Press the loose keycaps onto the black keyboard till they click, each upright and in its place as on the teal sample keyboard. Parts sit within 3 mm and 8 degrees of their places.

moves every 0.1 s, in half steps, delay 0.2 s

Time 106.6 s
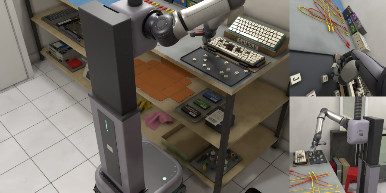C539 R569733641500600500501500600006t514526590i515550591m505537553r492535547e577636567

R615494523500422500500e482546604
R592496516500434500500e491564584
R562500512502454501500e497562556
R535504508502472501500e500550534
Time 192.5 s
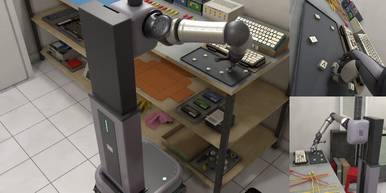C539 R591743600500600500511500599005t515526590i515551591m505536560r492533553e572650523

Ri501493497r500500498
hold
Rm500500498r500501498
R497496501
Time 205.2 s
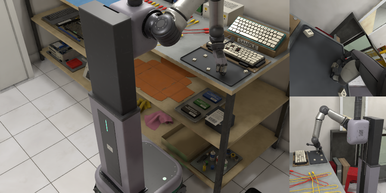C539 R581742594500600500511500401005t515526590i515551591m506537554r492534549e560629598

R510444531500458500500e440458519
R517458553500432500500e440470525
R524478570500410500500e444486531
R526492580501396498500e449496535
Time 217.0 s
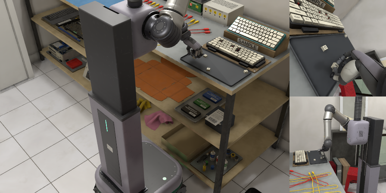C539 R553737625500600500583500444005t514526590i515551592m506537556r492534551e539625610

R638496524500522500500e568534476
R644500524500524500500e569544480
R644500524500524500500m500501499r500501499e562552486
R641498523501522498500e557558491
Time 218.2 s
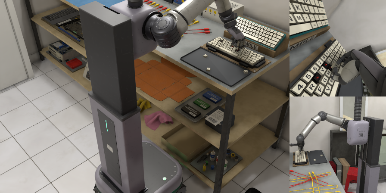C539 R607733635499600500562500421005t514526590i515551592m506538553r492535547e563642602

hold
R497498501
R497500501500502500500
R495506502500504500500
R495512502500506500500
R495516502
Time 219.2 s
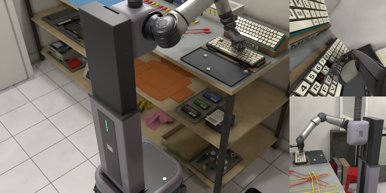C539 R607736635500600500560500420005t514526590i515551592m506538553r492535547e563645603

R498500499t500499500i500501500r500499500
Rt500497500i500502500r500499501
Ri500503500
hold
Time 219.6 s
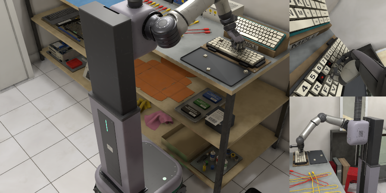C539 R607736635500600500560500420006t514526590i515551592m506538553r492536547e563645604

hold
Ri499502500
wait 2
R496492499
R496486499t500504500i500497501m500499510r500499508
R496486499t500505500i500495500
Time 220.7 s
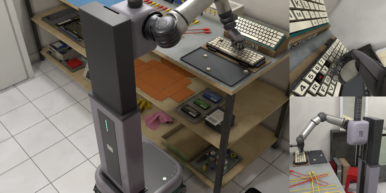C539 R607735635500600500560500420004t514527591i515550592m506536562r492534555e563644603

Rt500499499i500498499m500500499
Rt500499499m500500498r500500499
Rm499500500r500500501
Rt500501500m500500499r500500499
Rm500500499r500500499
R498500499t500502500i500499500m500500498r500500498
Rt500503501i500501501m500500501r500500501
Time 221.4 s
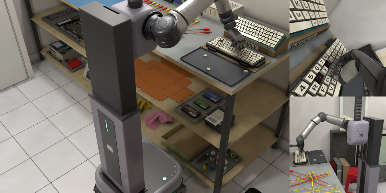C539 R607735635500600500560500420000t514529590i516547591m505536561r492534555e563644603

R498502499t500501500i500499500r500500501
Rt500502500i500501500
Rt500501500r500500501
R497502501
R497506501
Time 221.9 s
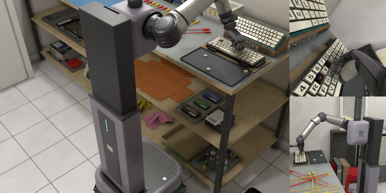C539 R607735635500600500560500420000t514531590i516546592m506536562r492534555e563644603

R498514499
R498518499
R496524501
R496530501
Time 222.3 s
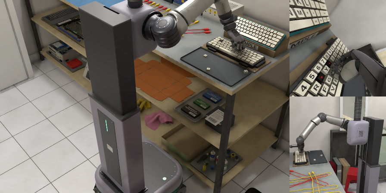C539 R607736635500600500560500420000t514532590i516547591m506536562r492534556e563645604

R496536501r500500499
Rm500500499r500500498
Rm500500498
R497532501r500500498
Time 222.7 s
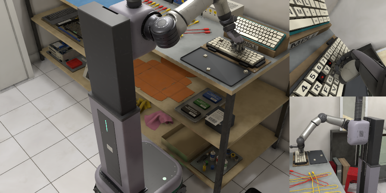C539 R607737635501600500559500420000t514532588i516547589m506536562r492534556e563646604

R497532501499500504500
hold
R497528501m500500499
R497516501t500498503i499502503
R497500501t500494503i499506503m500500501r500500501
R497484501t500491503i498508503r500500502
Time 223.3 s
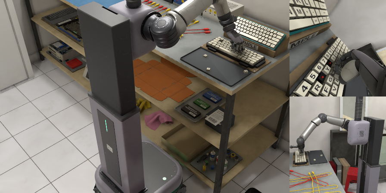C539 R607737635502600501559499419000t514532588i516547589m506537560r492534553e563647604

R497472497499502502500t500490503i498509503m500500502e503478486
R499466474500510500500t500492501i499508502m500500502r500500502
R500468447500520500500t500498500i499502500r500500501
R502480411500534500500
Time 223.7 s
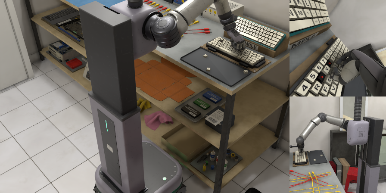C539 R607736635500600500559500419008t514525591i515554591m506536561r492534555e562644604

R505490385500546500500i500499500
R506496370500552500500e530470434
R505498368500554500500
R505498381500548500500
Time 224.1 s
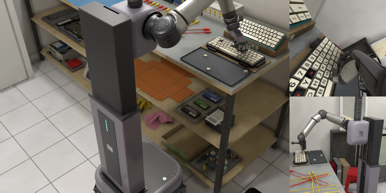C539 R608732622500600500544500410011t514523591i514556592m506536562r492534555e565638597

R502500401497540501500
R501502432497528501500
R500504460498516499500
R498504482500508500500
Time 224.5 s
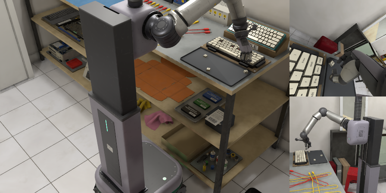C539 R609732601500600501515501401011t514523591i514556592m506536562r492534555e570634585

R498504493
hold
hold
R497498501
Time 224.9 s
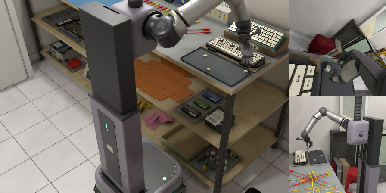C539 R610733595500600500508500400011t514523591i514556592m506536562r492534555e571634583

hold
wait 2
R497518501
R497538501e510530508
R497548501e513538511
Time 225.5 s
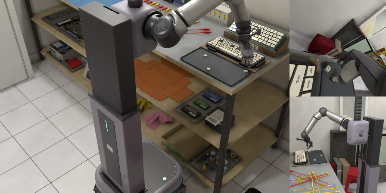C539 R610733595500600500508500400011t514523591i514556592m506536562r492534555e571634583

R499542502e510532508
R498526499e508522507
R496516499t501503500i501495500
Rt501504500
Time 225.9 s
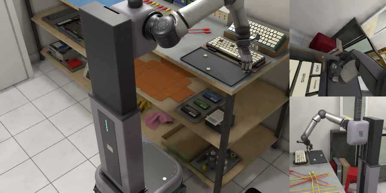C539 R610741595499600500508500400011t514523591i514556592m506536562r492534555e573639585

R497502501t500504500i500495500
Rt500503500i500497500
hold
Rt500499499i501498498
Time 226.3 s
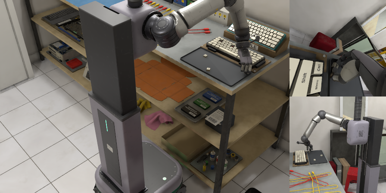C539 R610742595500600500508500400005t515526591i515552592m506536562r492534555e573641585

Rt500501498i501495497m500500498r500500498
Rt500504497i501493496m500500497
Ri501494498r500500497
Rt501506498i501494498m500500497
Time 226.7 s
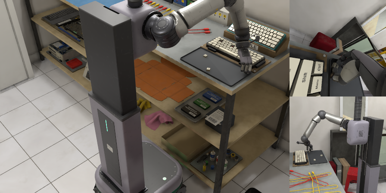C539 R610742595500600500508500400005t514525590i515550591m506536561r492534555e573641585

Rm500500497r500500498
Rr500500498
Rt501507497m500500497r500500498
hold
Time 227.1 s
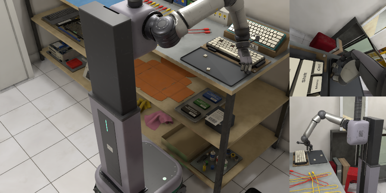C539 R610742595500600500508500400005t515525590i515550592m506537558r492534552e573641585

Rm500500497r500500498
R497494501
R497488501
R498474499499500497500m500501499r500501498
R497462503499498497500
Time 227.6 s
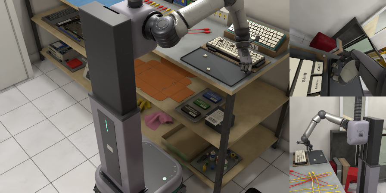C539 R610742595500600500508500400005t515525590i515550592m506537554r492534549e573641585

R496450518498482499500
R493446536500458500500
R493460559500430500500r500501499e472460513
R491478578500408500500e471468521
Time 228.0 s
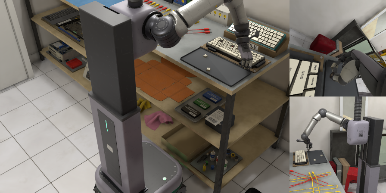C539 R610735597500600500514500401006t515525590i515550592m506538553r492535548e571636585

R490494588500394500500e471478528
R490498592500390500500e471480528
R490500592500390500500e473482522
R490498592500390500500e479484518
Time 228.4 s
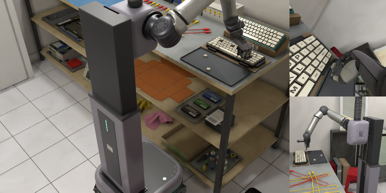C539 R608732610500600500564500424006t515525590i515550592m506538553r492536547e566630588

R488498591500390500500e483488513
R488498591500390500500e489492507
R490498592500390500500e497498501
R491498588500392500500
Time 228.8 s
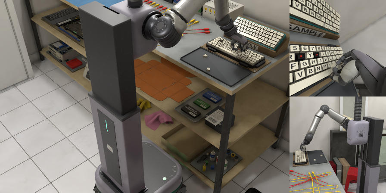C539 R607732627500600500598500481006t515526590i515550592m506538553r492536547e562627592

R493498578500404500500
R493500566502420501500
R494504545502444501500
R496506528502466501500
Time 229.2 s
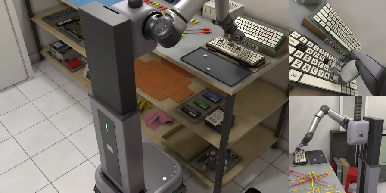C539 R605732642501600499590500543006t515526590i515550592m506538553r492536547e562628592

R498506512
R498504506
hold
hold
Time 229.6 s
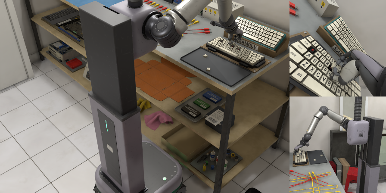C539 R605733646500600500579500561006t515526590i515550592m506538553r492536547e565630591

hold
R500504500500496500500
R500512500500494500500
R498516499
R498514499
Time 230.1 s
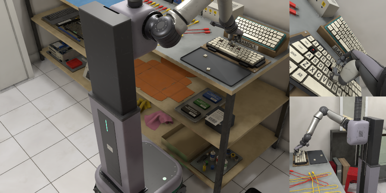C539 R605734647500600500579500562006t515526590i515550592m506538553r492536547e565631591

R498508499
R497504501t501505498i501495498
Rt500502499i500498499
Rt500499500i500501500
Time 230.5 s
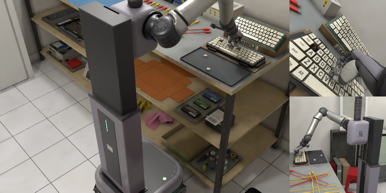C539 R605736646500600500578500563006t515526590i515550592m506538553r492536547e567633590

Rt500498500i500503500
Rt500496500i500504500
Rt500498500i500505500m500499502r500499502
Rt499500500i499503500m500499504r500499503
